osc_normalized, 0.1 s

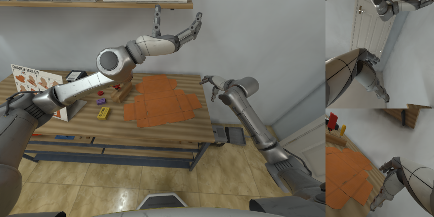R 672 -293 1002, 32 12 -94, 89 31 34, 104, tips 9 -10 133, 25 112 135, 7 113 135, -11 113 131. L 576 -69 1390, 72 -41 55, 40 90 16, 104, tips 9 10 133, 25 -112 135, 6 -113 135, -11 -113 131. Base. Head -3 50. Camera 133 -5 1504, 64 -3 -77, -5 -100 0

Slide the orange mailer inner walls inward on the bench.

[0.000, 0.000, 0.000, 0.000, 0.000, 0.000, -1.00, 0.000, 0.000, 0.000, 0.000, 0.000, 0.000, 0.000, 0.000, 0.000, 0.000, 0.000, 0.000, 0.137, 0.190, -0.185, -0.248, 0.351, 0.088, -1.00, 0.000, 0.000, 0.000, 0.000, 0.000, 0.000, 0.000, 0.000, 0.000, 0.000, 0.000, 0.000, 0.000, 0.000, 0.000, 0.000, 0.000]
